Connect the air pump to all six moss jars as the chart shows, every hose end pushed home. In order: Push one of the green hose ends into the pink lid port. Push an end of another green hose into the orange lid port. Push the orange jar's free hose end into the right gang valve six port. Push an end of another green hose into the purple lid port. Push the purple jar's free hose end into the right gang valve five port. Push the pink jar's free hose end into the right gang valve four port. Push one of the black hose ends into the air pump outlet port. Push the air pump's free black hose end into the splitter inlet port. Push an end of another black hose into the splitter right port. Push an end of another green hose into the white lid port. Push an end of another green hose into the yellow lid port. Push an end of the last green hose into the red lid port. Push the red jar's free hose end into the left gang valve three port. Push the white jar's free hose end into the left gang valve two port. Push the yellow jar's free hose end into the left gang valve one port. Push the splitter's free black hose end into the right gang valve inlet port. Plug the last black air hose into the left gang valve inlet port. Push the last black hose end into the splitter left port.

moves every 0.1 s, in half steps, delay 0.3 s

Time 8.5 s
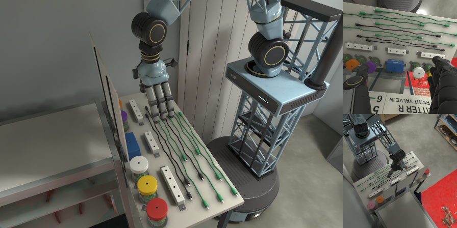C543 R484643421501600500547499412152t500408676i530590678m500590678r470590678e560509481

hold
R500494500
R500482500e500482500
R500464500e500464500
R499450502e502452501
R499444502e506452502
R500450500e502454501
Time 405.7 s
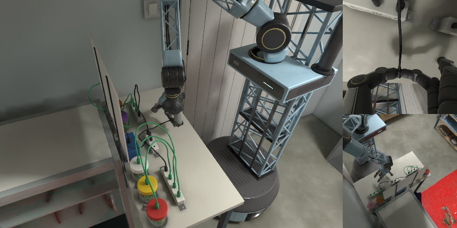C543 R503694448498598517450484585005t500484658i530599675m500512660r470598675e506538513

R512478413514538528500
R509478417514534528500
R504478423510526533500
R498482436506518540500
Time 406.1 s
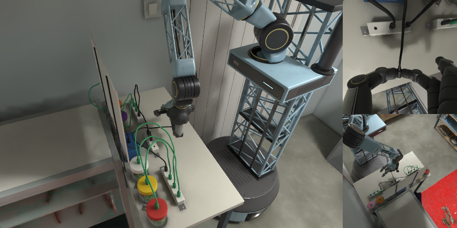C543 R505689431486595527482470594005t500484658i530596676m500512660r470594676e506535490

R491488457499506546500
R483492475494496551500
R478496490490488554500e529498432
R477498499488484555500e520512435
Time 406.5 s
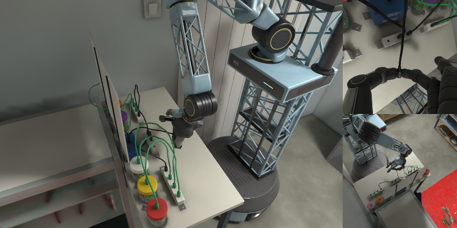C543 R506685416469588537507464593005t500484658i530595676m500512660r470594676e510535465

R476502503487484557500e511530430
R473502504485486556500
R473504504487488557500
R473506504487490557500
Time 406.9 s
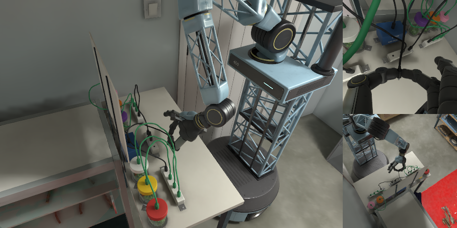C543 R500684414437572527512474596004t500484658i530595676m500512660r470594676e515535450

R474510502488492555500
R472516503489494551500
R468524506491496546500e506602418
R465532505493498540500e520592416
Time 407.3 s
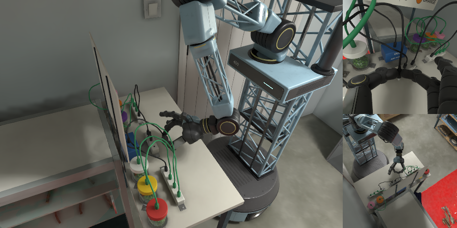C543 R494684414412545516512488599004t500484658i530595676m500512660r470594676e516546435

R467536504496498530500e530576422
R473534504497500520500e532560437
R484520505499500510500e518532466
R494508504
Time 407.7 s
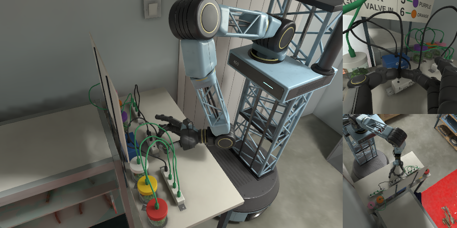C543 R487689414402518512512499599004t500484658i530595676m500512660r470594676e517565418

hold
hold
hold
hold
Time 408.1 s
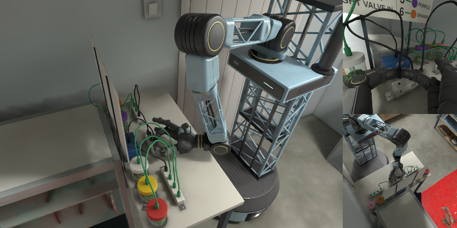C543 R484692415401511512512501599004t500484658i530595676m500512660r470594676e521573410

hold
hold
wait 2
R499508502502500501500e511506487
R499516502503500499500e518510479
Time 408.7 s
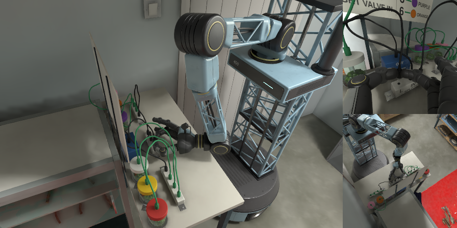C543 R484692415401511512512500599004t500484658i530595676m500512660r470594676e521573410

R500516500e520510477
R500512500e517506480
R499510502e513508485
R500508500e504508493
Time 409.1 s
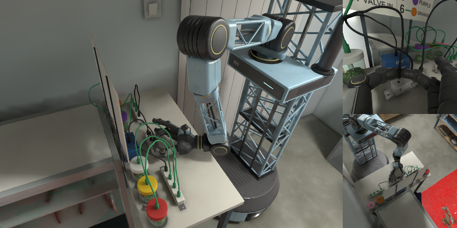C543 R484694415401511512512499599004t500484658i530595676m500512660r470594676e523574408

R500508500
R500508500
hold
hold
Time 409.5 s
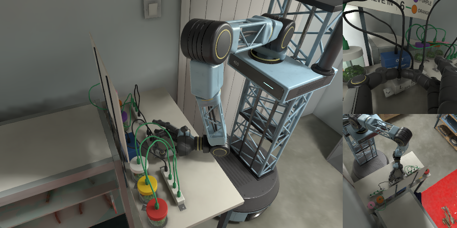C543 R484696415401512512512499599004t500484658i530595676m500512660r470594676e526575405

hold
hold
hold
R502508501
R502512501
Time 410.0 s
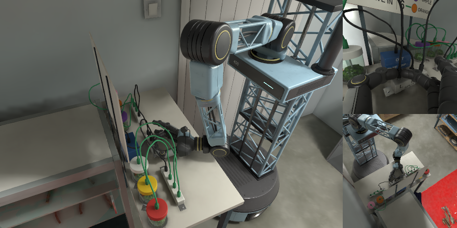C543 R484697415401512512512499599004t500484658i530595676m500512660r470594676e525576405

R502514501
R502516501
R502518501
R500516500
R502514501
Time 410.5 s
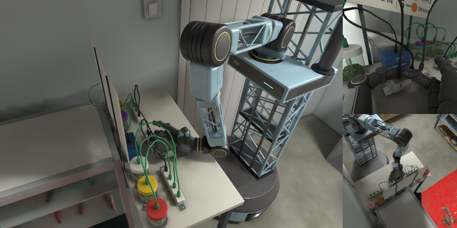C543 R484698415401511512512499599004t500484658i530595676m500512660r470594676e525577405

R502516501
hold
R502516501
hold
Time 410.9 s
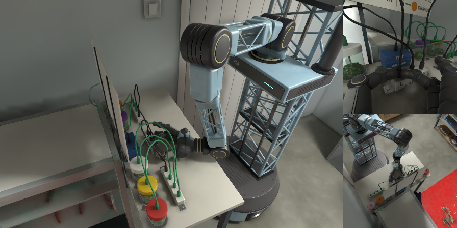C543 R484699415401511512512500599004t500484658i530595676m500512660r470594676e525579404

hold
R502504501t500508495m500486492
R504496499t500500499m500499500
R504494499t500499500m500501500
R509492499
R527484496t500499500m500501499e540484469
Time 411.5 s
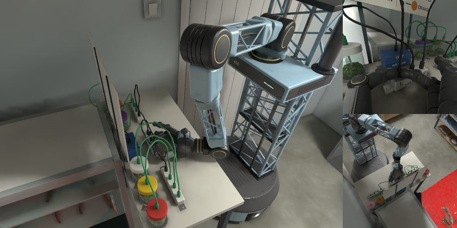C543 R484699415401512512512500599004t500484658i530595676m500512660r470594676e525578404

R549476491500502500500t500498500i500502499m500502500r500502499e556474458
R579468484501506498500t500495500i500514493m500506500r500513494e554468465
R595466481499510496500t500492500i500517491m500509500r500520489
R609468469498516493500t500490501i500516490m500511500
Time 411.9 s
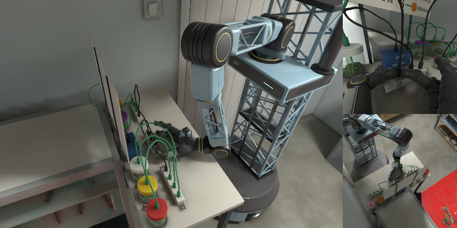C543 R487697415401512512512499599007t500483658i530595676m500513660r470594676e528576402

R619470453498522493500t500488502i500516489m500511500r500515490
R615476441499528491500t500490500i500513490m500509499r500511492
R599478436497532491500t500495500i500509493m500506500r500509493
R582482439496532492500i500503497m500503500r500505495e558476473
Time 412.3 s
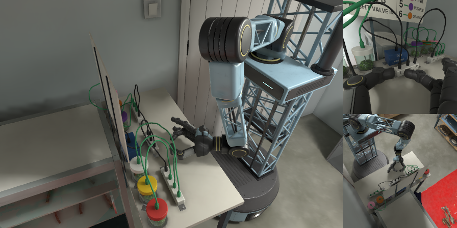C543 R505691411403515517517499598022t500476658i530610668m500521660r470611667e538570397

R570486443497528495500i500505496r500503497e580472463
R554488451497522495500e580474468
R542492463497516495500e548484482
R518494483499510497500i500501499e519494494
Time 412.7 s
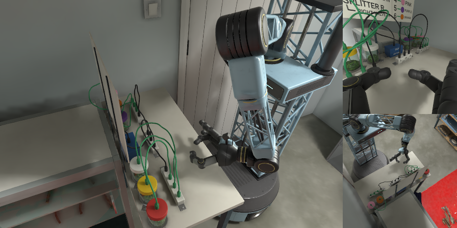C543 R526686399409522536537499593039t500468658i530621661m500530660r470623659e548564392

R506498496r500501500
hold
hold
hold
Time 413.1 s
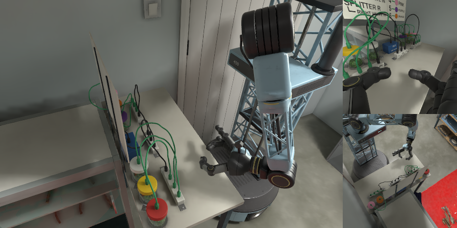C543 R535684392415524546547499588039t500467658i530625657m500530660r470624657e559561387

hold
R500500500
hold
hold
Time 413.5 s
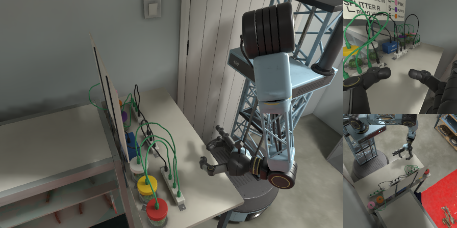C543 R536684392415524547548499588039t500467658i530625657m500530660r470625657e559561387

hold
hold
hold
hold
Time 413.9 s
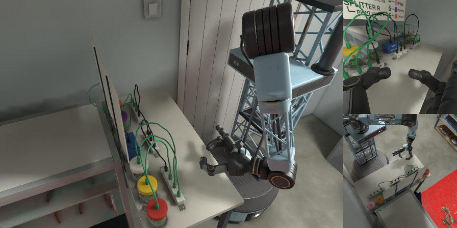C543 R536684392415524547548499588039t500467658i530625657m500530660r470625657e560561387

hold
hold
hold
hold
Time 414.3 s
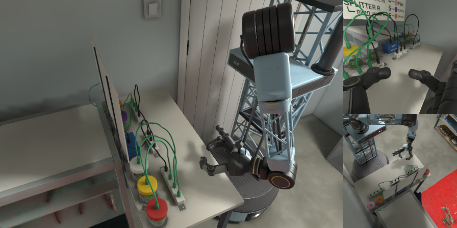C543 R536684392415524547548499588039t500467658i530625657m500530660r470625657e560561387

done
